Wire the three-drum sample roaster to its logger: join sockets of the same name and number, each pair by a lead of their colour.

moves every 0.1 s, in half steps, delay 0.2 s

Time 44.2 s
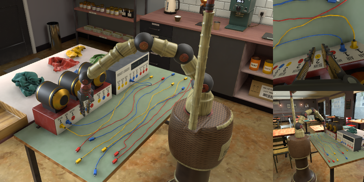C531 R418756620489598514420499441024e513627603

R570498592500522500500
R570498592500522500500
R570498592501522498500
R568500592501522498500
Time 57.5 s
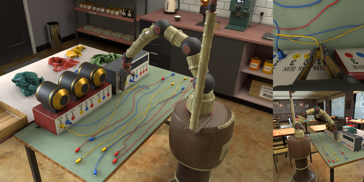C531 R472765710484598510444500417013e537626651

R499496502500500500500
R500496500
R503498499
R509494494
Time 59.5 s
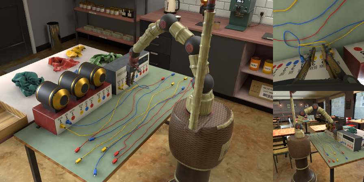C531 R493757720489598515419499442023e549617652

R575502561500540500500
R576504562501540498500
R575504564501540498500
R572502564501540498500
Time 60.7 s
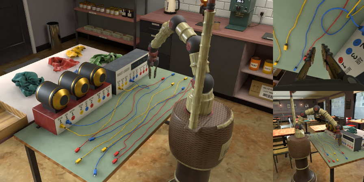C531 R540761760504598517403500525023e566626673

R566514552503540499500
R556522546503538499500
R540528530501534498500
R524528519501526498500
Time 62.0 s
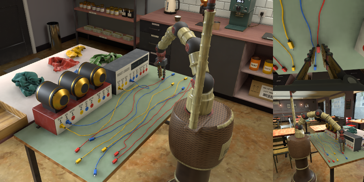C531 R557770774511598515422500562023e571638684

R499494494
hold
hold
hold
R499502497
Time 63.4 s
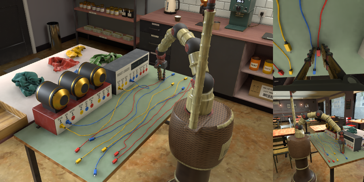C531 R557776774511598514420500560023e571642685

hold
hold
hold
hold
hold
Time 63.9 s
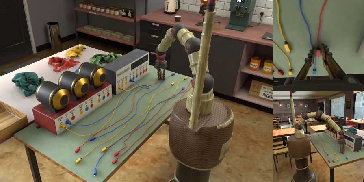C531 R557776774511598514420500560015e571642686

hold
hold
hold
hold
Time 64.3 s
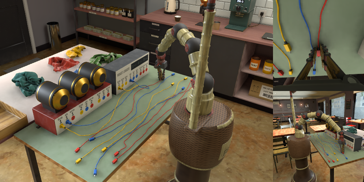C531 R557776774511598514420500560014e571642686

hold
hold
R502472497
R499446497500498500500
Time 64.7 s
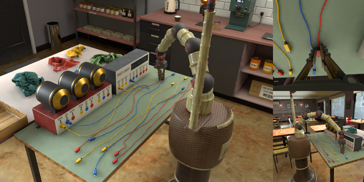C531 R557776774511598514420500560013e571642686

R496420499500488500500
R492418494500478500500
R483436496500470500500
R477466494500464500500
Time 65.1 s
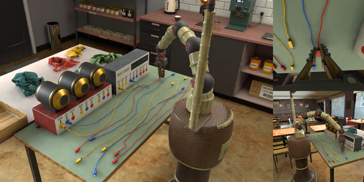C531 R556763774510598516415500553013e572633681

R472488495498460499500
R469492496500460500500
R468492493499462502500
R471492490501462503500
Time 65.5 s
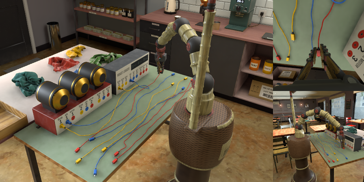C531 R551759773506598517405501532013e571630679

R471492490502460501500
R471494490500460500500
R471494492500462500500
R470492494499462502500
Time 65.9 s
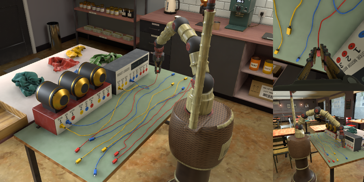C531 R544758772500598518400500500013e570629678

R471492492499460502500
R470492491500460500500
R470492491500462500500
R470492491502462501500
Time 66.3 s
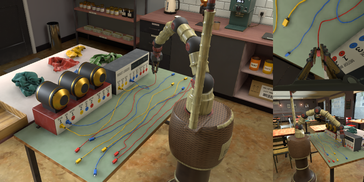C531 R539757771496598517403500475013e569629678

R471492492501462503500
R471494492499460502500
R471494492500460500500
R468498493500462500500
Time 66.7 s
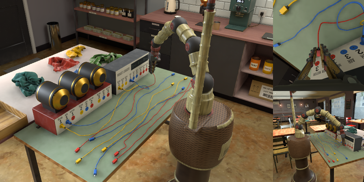C531 R531757770490598515416500446013e567630678

R466506496502462501500
R464520500501462503500
R468528505499466502500
R476530507500474500500
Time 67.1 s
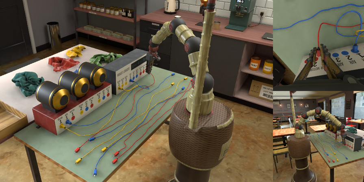C531 R525758770487598512431500427013e565633680

R485522504502484501500
R492510502
R498500499
hold
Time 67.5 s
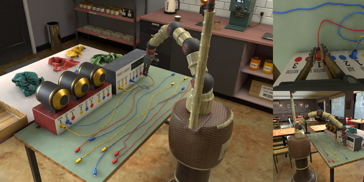C531 R520764772485598510444499417013e563639683

hold
hold
R497496498
R494494501
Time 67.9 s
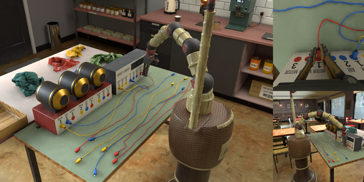C531 R520765772484598510444499417013e563639683

R491494503
R489494505
R489494505502500501500
R489494505503500502500
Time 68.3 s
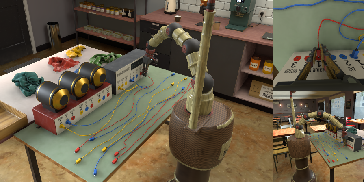C531 R518765773485598510444499417013e562640683

R485492507504500505500
R483490510504500505500
R479490513
R477490516507500505500
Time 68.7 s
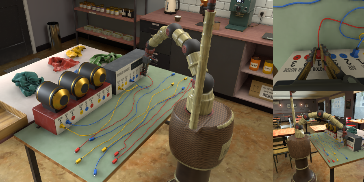C531 R518765774484598510444499417013e561641684

R473490518
R472488520507500507500
R472488520
hold
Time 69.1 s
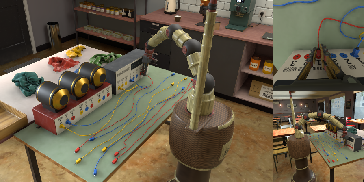C531 R517765774484598510445499417013e560643685

hold
R488492507503502502510
R497496501501502498500
R499496497501500498500
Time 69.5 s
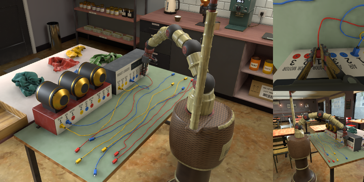C531 R517764774484598509444499417013e560644685

hold
hold
hold
hold
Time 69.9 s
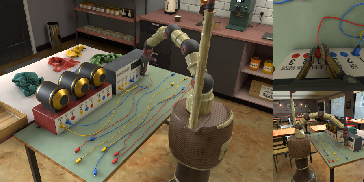C531 R516765775486599509445500417023e560643685

hold
hold
hold
hold
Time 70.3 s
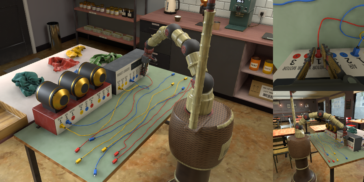C531 R517764774485598510444500417023e560642684

R508482491
R516468484
R517452468502494501500
R512452447500488500500
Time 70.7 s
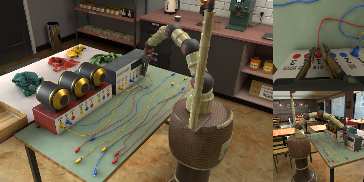C531 R518761773485598510445500417023e562639683

R490464426500482500500
R468484408498480499500
R453498398498478499500
R449498397500478500500
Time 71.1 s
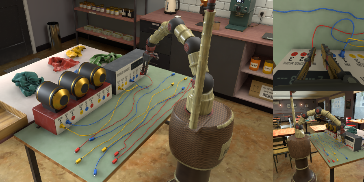C531 R516755759484598508454500411023e562628674

R451500394500478500500
R454500394497478501500
R451498394497478501500
R451498394497478501500
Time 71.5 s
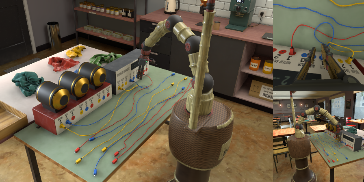C531 R505756738483598506469501405023e557621664

R451500394500478500500
R451500394500478500500
R451500394499480502500
R451500394497480501500
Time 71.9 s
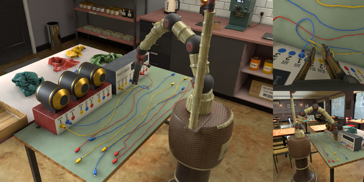C531 R493757714482598503486501401023e553617653

R451500394497478501500
R450498396499478502500
R453500395499478502500
R452500397499478502500
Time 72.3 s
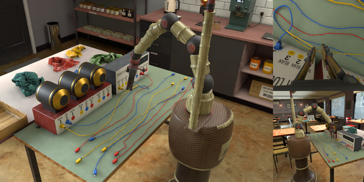C531 R484757695482598501499501400023e548614643

R452500397497478501500
R452500397497478501500
R453500398497478501500
R455500396499478502500
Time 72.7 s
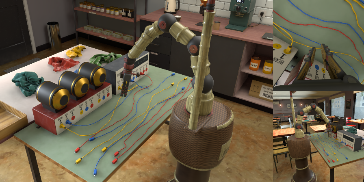C531 R471758670483598497517500402023e542613634

R453500398499478502500
R453500398499478502500
R453500398497480501500
R452500397497480501500
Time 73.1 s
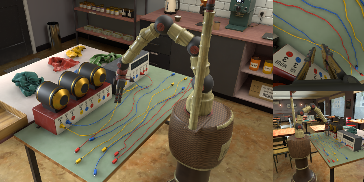C531 R462759652483598495531501405023e537613624

R452500397499478502500
R453500398499478502500
R453500398499478502500
R453500398497478501500
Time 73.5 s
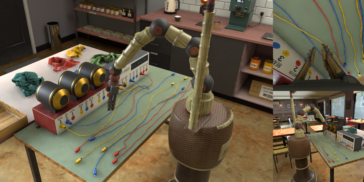C531 R451760630484598492545500411023e531615615

R452498397497478501500
R453500398499478502500
R453500398499478502500
R453500398499478502500
